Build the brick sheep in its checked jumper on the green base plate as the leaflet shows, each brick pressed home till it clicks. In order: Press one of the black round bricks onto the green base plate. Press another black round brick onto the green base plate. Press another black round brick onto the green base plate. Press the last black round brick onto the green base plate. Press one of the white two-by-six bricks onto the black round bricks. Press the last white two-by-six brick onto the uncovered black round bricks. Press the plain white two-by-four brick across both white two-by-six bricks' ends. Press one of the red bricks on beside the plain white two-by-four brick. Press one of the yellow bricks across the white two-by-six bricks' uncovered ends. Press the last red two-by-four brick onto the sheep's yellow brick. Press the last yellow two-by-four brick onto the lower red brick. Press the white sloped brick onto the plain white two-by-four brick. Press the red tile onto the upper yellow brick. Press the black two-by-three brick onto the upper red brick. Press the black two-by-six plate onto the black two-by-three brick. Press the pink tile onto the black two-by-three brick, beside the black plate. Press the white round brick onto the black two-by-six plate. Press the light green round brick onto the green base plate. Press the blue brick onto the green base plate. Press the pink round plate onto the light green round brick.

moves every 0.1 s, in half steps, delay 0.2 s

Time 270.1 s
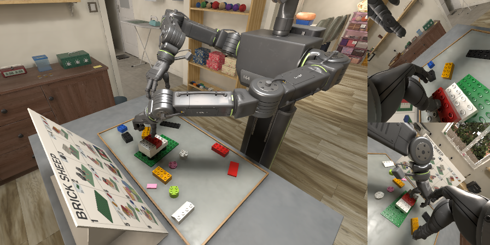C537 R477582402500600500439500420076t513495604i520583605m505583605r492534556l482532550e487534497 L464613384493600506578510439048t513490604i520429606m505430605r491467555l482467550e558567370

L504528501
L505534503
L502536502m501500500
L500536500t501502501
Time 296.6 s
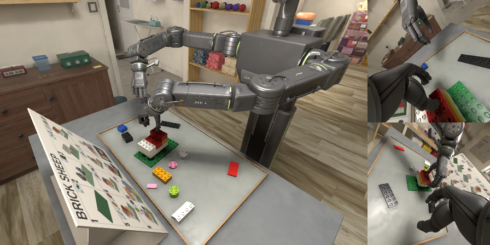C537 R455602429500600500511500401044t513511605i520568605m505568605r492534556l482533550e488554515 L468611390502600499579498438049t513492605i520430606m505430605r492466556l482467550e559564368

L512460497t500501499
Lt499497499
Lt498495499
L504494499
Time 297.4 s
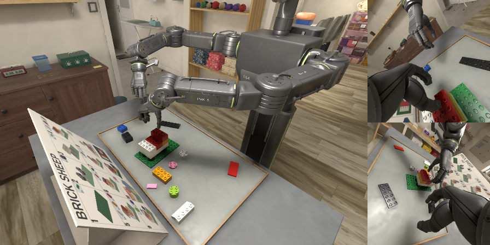C537 R455601429500600500511500401044t513511605i520568605m505568605r492534556l482533550e488554516 L469605389500600500579500438050t513492604i520430606m505430605r492466556l482467550e560561365

L511474477t500502500i500497500m500497500
L519478447497500503500t500508500i500491500m500491500
L527496418493502506500t500512500i500487500m500487500
L535518390492502508500
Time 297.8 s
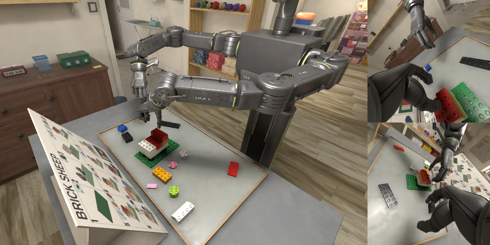C537 R455601429500600500511500401044t513511605i520568605m505568605r492534556l482533550e488554516 L470603386500600500579500438056t513495604i520426606m505426605r492466556l482467550e562560363

L540534376490502508500t500506500
L543546370488502511500e547524444
L543552372488502511500
L540562385488502509500
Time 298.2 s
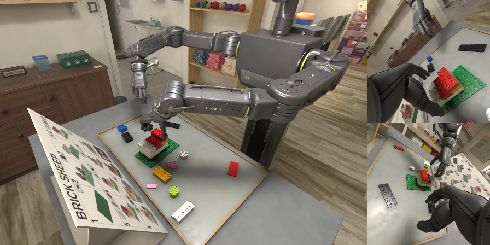C537 R455601429500600500511500401044t513511605i520568605m505568605r492534556l482533550e488554516 L475607369495600495578500437076t513505604i520416606m505416605r492466556l482467550e568563354

L533568402488502509500
L524566431
L515560458493502506500
L510540479
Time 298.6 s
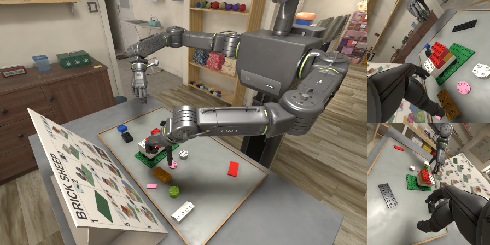C537 R455601429500600500511500401044t513511605i520568605m505568605r492534556l482533550e488554516 L480617352490599489577500436077t513505604i520416606m505416605r492466556l482467550e575568349

L506522492
hold
hold
hold
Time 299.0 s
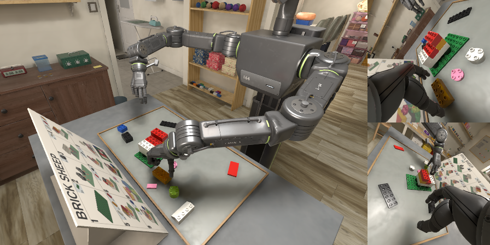C537 R455601429500600500511500401044t513511605i520568605m505568605r492534556l482533550e488554516 L481622349489599487577500436077t513505604i520416606m505416605r492466556l482467550e575571349

L504506499
L504514499
L504524499
L504528501500498500500
L504530501
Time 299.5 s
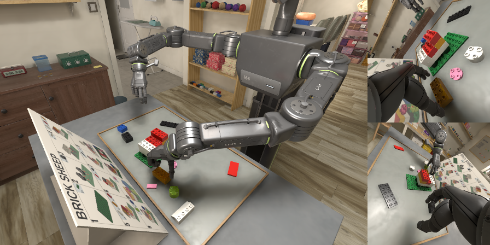C537 R455601429500600500511500401044t513511605i520568605m505568605r492534556l482533550e488554516 L481624349489599487577500436077t513505604i520416606m505416605r492466556l482467550e575572349

L504528501t500497500i500502500m500503500
L504524499t500495500i500504500m500506500
L502516500t500495500i500504500
L502510502t500496500i500504500m500506501
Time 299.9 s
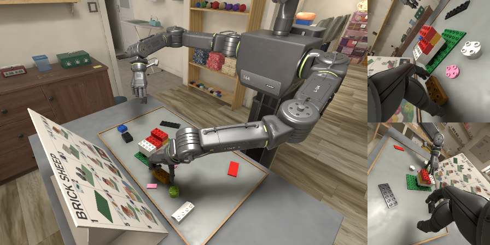C537 R455601429500600500511500401044t513511605i520568605m505568605r492534556l482533550e488554516 L481629349489599487577500437071t513502605i520419606m505419605r492466556l482467550e575575350

Lt500496500i500504500m500505500
Lt500495500i500504500m500505500
Lt500501500i500504500m500500499
Lt500501500i500504500
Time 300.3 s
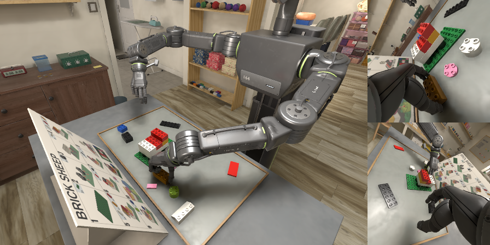C537 R455601429500600500511500401044t513511605i520568605m505568605r492534556l482533550e488554516 L481630349489599487577500437062t513498605i520424606m505425605r492466556l482467550e574575351

L504496499t500496500i500499500m500502500
L504482499t500488500i500502500m500505500r500500498l500500498
L504462501t501481500i500505500m500508500
L503434505t501482499i500508500m500509499r500500497l501500498e502464489
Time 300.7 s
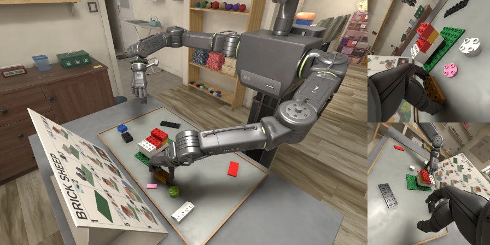C537 R455601429500600500511500401044t513511605i520568605m505568605r492534556l482533550e488554516 L481630349489599487577500437061t513498604i520424606m505425605r492466555l482467550e575575351

L499414515t501482499i499509500m500511499l501500498e500452490
L490402537r500500498e493448497
L481406564500502500500t500483499r500500498l500500498e479450509
L469426591r500500498l500500498e467462526
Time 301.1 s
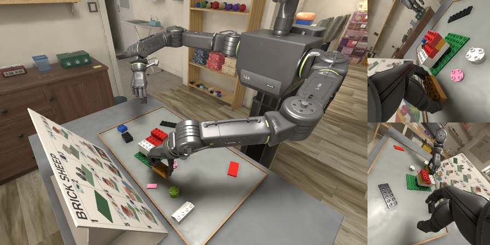C537 R455601429500600500511500401044t513511605i520568605m505568605r492534556l482533550e488553516 L480619351489599487577500437059t513496605i520425605m505425605r492466552l483467547e575569349

L463452609e457470538
L462476613r500500498l500500498
L466494604
L475508579
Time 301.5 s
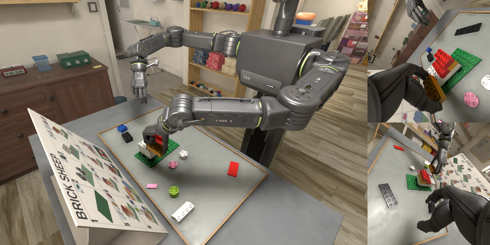C537 R455601429500600500511500401044t513511605i520568605m505568605r492534556l482533550e488554516 L474609368489599487577500436059t513496605i519425605m505425605r492466550l482467545e570563353

L484516555r499499498l500499499
L492516530
hold
hold
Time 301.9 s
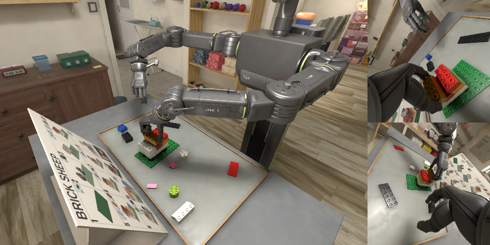C537 R455601429500600500511500401044t513511605i520568605m505568605r492534556l482533550e488554516 L470611376489599487577500436059t513496605i519425605m505425605r491465548l482466544e566564358

hold
hold
L505500505500504500500
L506500509500506500500
L506502509500506500500
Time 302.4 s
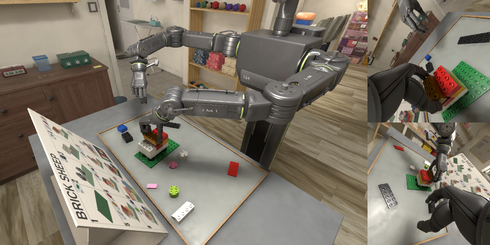C537 R455601429500600500511500401044t513511605i520568605m505568605r492534556l482533550e488554516 L470612377489599487576500435059t513496605i519425605m505425605r491465548l482466544e565564358

L506504507
L505504503
L504504501
L504506501
